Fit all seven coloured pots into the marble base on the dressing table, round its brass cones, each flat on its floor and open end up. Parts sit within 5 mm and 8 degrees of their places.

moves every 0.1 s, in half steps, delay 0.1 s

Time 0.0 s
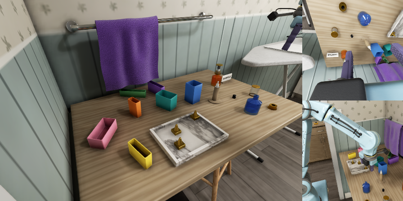C531 R624536389479598500433485427072e641445318

hold
B500505500
B500517500
B501532500
B501545500
B501550500
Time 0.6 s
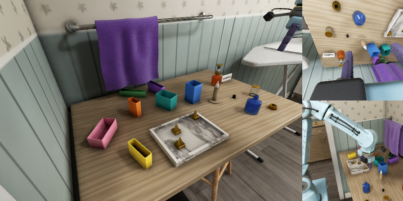C531 R613536383479598500433485427072e630445313

B501547500
B501539500
B501526500
hold
hold
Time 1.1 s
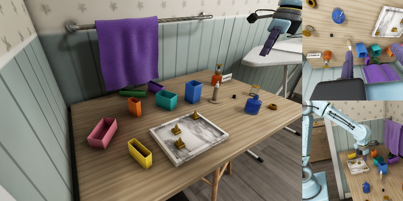C531 R596536375479598500433486427072e614445305

hold
hold
hold
R496502502500498500500
R473510507506486501500
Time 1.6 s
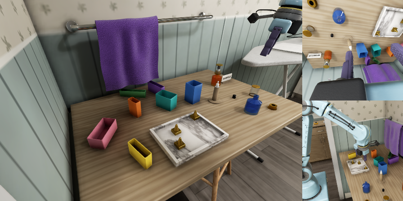C531 R597536376479598500433485427072e614445306

R447520514512470503500
R422528520517450503500
R407532525523438505500
R404534526528432503500
R408532524529430502500
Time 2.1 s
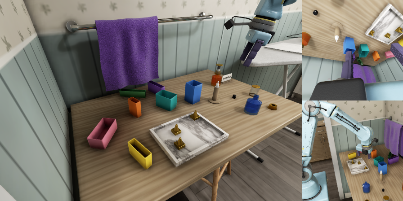C531 R576543382475597506474500403072e607449313

R410532525529428502500
R413530524532428501500
R420528524533432499500
R421526522532432498500
R419528521534430498500
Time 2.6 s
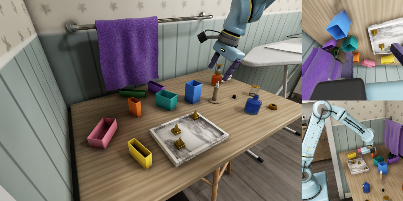C531 R553552388468594515539527412072e599455323

R421528522535432496500
R424526521536434494500
R423526523537432492500
R421526522538432491500
R421526522540436489500
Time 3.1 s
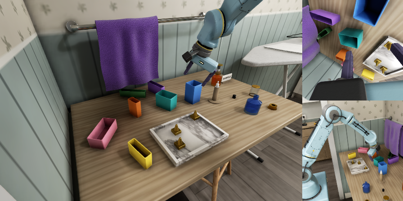C531 R531559394462589524584544467072e592463333

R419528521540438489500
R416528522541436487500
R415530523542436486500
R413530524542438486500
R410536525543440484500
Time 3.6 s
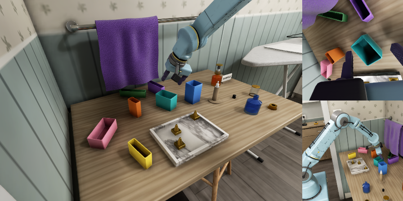C531 R508567400456584532588532536072e580476340

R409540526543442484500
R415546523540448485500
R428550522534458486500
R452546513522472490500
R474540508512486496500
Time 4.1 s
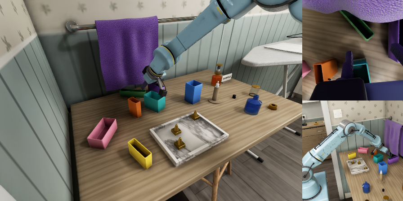C531 R489578405452579538566504575072e568491344

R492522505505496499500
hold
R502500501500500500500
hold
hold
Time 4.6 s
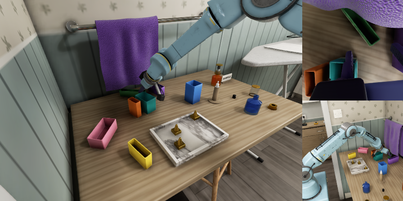C531 R487583406452579538563500578072e565496345

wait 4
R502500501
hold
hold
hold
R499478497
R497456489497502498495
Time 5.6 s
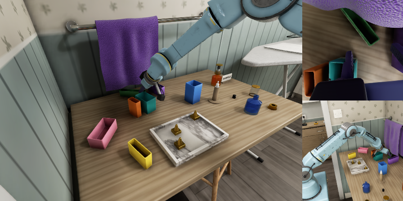C531 R487582406452579538563500578072e565496345

R494452471490508489500
R490468454482516480500
R487486441478520475500
R488500436476522474500
R489514449483518478500
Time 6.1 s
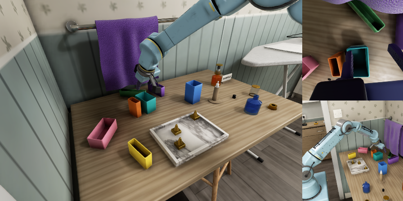C531 R485573395469589532572501569067e561491336

R494520468489510487500
R498516485
hold
hold
hold
hold
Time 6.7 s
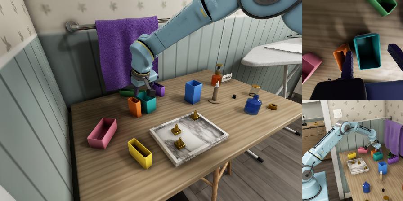C531 R484576389478594528577499564067e555494332

R499510497
R499524497
R500536500
R503540502501502498496
R505528503
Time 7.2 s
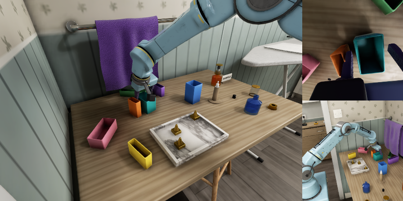C531 R484582389478594528577499564067e554496332

R507510504500500500500
R506502506
hold
hold
R500500500500500500484
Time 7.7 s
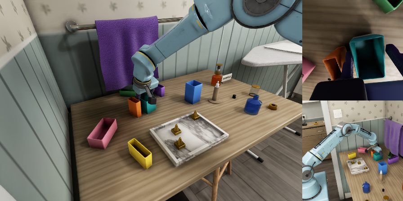C531 R485584390479594528577498564063e554498333

hold
hold
hold
hold
hold
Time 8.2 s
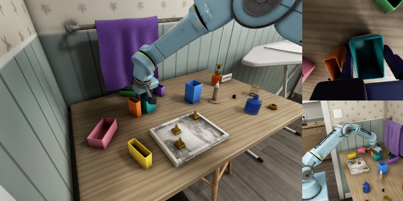C531 R485584390479594528577498564054e554498333

R500500500500500500490
hold
hold
hold
hold
R506476494500498500500
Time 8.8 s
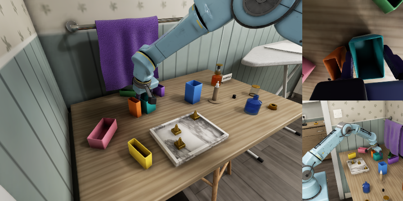C531 R485584390479594528577498564053e554498333

R516450486500492500500
R539436467502474501500
R560440448500452500500
R572450436500440500500
R571462433501436498500
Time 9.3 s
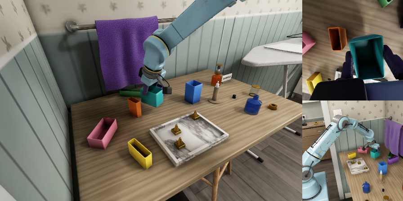C531 R497571380471593520554498584053e570478333

R571470433499432497500
R572472436498432499500
R574474437498432499500
R576480434500432500500e594474527
R577496435500436500500e584486528
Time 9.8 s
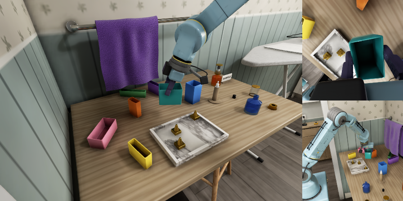C531 R517564362466594500493498600053e595466338

R573516439498442499500
R556540450498452499500
R538558469498464499500
R519558484498480499500
R509542494
